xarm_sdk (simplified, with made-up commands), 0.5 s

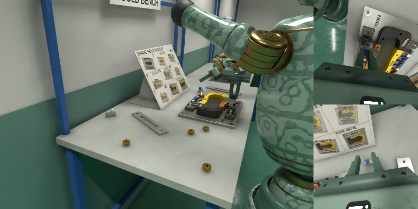R 681 -3 86, 63 47 -62, 59 -80 0, 33. L 324 79 106, 1 -1 -100, 74 67 0, 12. Base. Camera -361 749 409, 85 -37 -37, -39 -92 3
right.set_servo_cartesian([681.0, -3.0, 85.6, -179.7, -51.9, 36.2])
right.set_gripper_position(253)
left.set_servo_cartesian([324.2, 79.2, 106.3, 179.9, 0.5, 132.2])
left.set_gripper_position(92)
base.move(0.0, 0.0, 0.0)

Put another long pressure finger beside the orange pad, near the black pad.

right.set_servo_cartesian([680.6, -1.4, 81.3, -180.1, -52.1, 36.7])
left.set_servo_cartesian([316.9, 79.1, 90.2, 180.0, 0.3, 130.0])
left.set_gripper_position(0)
base.move(0.0, 0.1, 0.0)
